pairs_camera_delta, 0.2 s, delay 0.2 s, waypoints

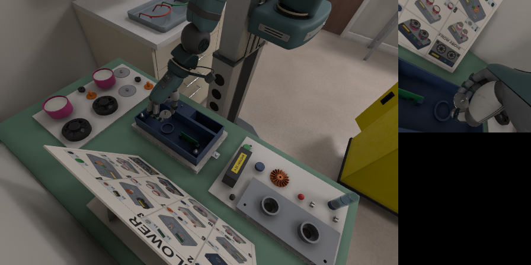R -106 -60 606, -6 58 81, -81 44 -38, 29, tips 15 26 124, 24 69 126, 6 70 125. Base. Camera 563, 6 -58 -81

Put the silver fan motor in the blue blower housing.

position x=+0 y=+13 z=+19 rotation rx=+0.0 ry=+0.1 rz=-0.2 grip=-15 thumb thumb_x=+1 thumb_y=+13 thumb_z=-3 index index_x=-1 index_y=-7 index_z=-1 middle middle_x=+0 middle_y=-6 middle_z=-2
